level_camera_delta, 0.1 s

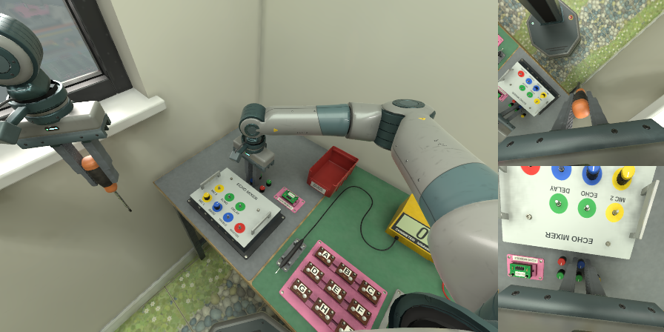R 14 615 467, 0 100 0, -72 0 69, 18. L -311 373 292, 0 100 0, -98 0 -22, 29. Base. Head -12 49. Camera 630, 0 75 66, 100 0 0

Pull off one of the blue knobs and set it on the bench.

R500500500500500500516 L500500500500500500471 B500500500 E500500
